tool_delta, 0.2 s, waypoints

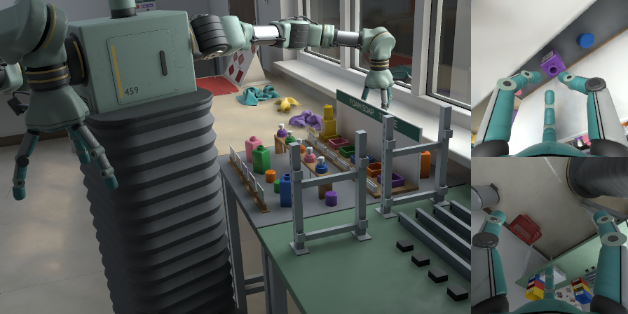R -295 287 694, 0 100 0, 83 0 55, 142, tips 0 -82 147, 71 41 147, -71 41 147. L 447 495 1537, 0 100 0, 9 0 -100, 32, tips 0 25 147, 21 -12 147, -21 -12 147. Base. Camera 620, -3 37 93, 100 9 0

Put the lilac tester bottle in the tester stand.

R500500500500500500500 L501509518500500507501t500500500i500500500m500500500 B500500500
